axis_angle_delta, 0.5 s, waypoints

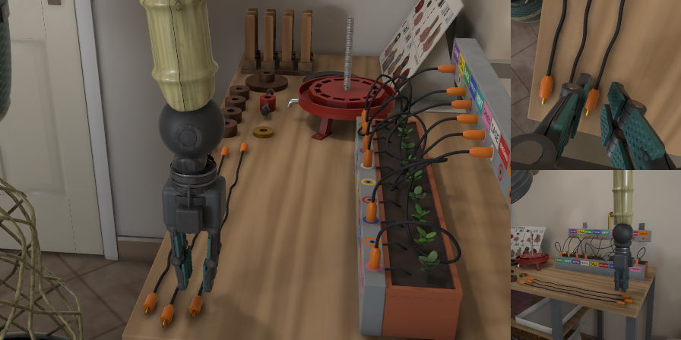R 512 -443 54, -1 0 -100, 97 -23 -1, 24. Base. Camera 494 -1295 642, 11 89 -45, 99 -12 0

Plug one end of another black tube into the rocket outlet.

position: 0.0 0.0 -3.7; rotation: 0.01 -1.00 0.07 0.3
base: 0.0 0.0 0.0
